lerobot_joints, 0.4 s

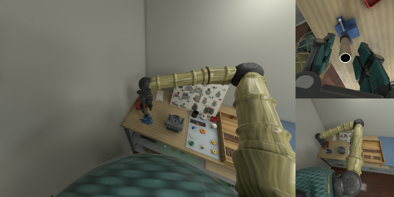R joints 97 27 75 116 -90 -77 56, 599 39 1062, 0 0 -100, 52 -85 0, 48. Torso joints 807. Base. Head 3 46. Camera 130 3 1657, 69 3 -72, 5 -100 0
{"j1.pos": 96.8, "j2.pos": 27.2, "j3.pos": 75.2, "j4.pos": 116.0, "j5.pos": -89.5, "j6.pos": -76.8, "j7.pos": 56.5, "grip.pos": 43, "t1.pos": 807.0, "forward.pos": 0.0, "left.pos": 0.0, "turn_left.pos": 0.0, "pan.pos": 2.8, "tilt.pos": 46.0}

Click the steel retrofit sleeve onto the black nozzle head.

{"j1.pos": 98.0, "j2.pos": 27.2, "j3.pos": 75.6, "j4.pos": 116.2, "j5.pos": -88.2, "j6.pos": -77.3, "j7.pos": 56.4, "grip.pos": 43, "t1.pos": 807.0, "forward.pos": 0.1, "left.pos": 0.0, "turn_left.pos": 0.0, "pan.pos": 2.8, "tilt.pos": 45.9}
